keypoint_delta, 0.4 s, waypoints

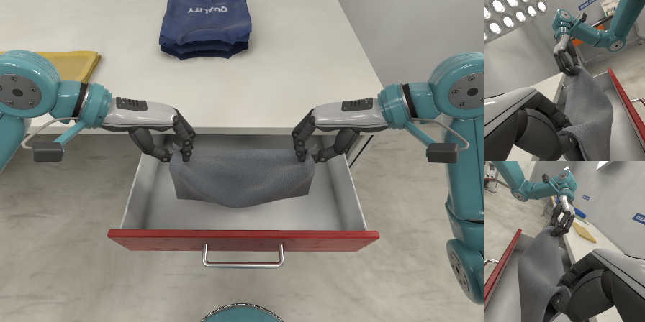R 123 345 241, -26 96 -13, -88 -18 43, 3, tips 16 41 122, 21 58 124, 4 59 124. L -116 345 241, 26 96 -13, -89 18 -43, 2, tips 16 -40 122, 20 -58 125, 4 -57 124. Base. Head 0 56. Camera 1218, 0 83 56, 100 0 0

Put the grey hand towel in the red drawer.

R496595507505499490512502486t501508497i499493498m500497499 L503595507496498490488502485t500491497i500509497m500502499 B500500500
